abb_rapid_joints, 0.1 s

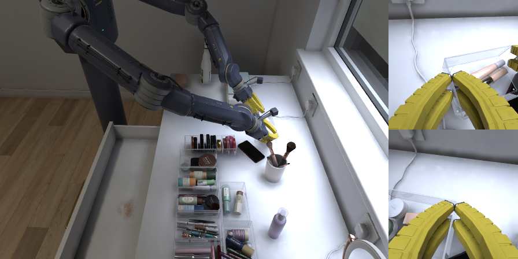R joints 72 30 -105 53 -82 16 -1, 865 -251 209, 66 35 -66, 31 -93 -19, 0. L joints 79 -4 -124 53 52 -38 -66, 815 -105 211, 69 -22 -69, -7 -97 25, 1. Camera 650 -1109 1031, -11 71 -69, 99 15 0
T_ROB_R: MoveAbsJ [72.3,29.9,-104.8,53.0,-82.4,15.6,-1.4], vmax, fine, tool0;
T_ROB_R: g_MoveTo 0.0;
T_ROB_L: MoveAbsJ [79.0,-4.2,-123.6,53.5,51.7,-38.0,-66.1], vmax, fine, tool0;
T_ROB_L: g_MoveTo 0.6;

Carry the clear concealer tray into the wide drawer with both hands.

T_ROB_R: MoveAbsJ [76.5,32.0,-111.5,59.4,-88.3,12.5,10.9], vmax, fine, tool0;
T_ROB_R: g_MoveTo 0.2;
T_ROB_L: MoveAbsJ [80.7,-2.1,-122.2,60.2,49.6,-42.2,-61.3], vmax, fine, tool0;
T_ROB_L: g_MoveTo 0.0;
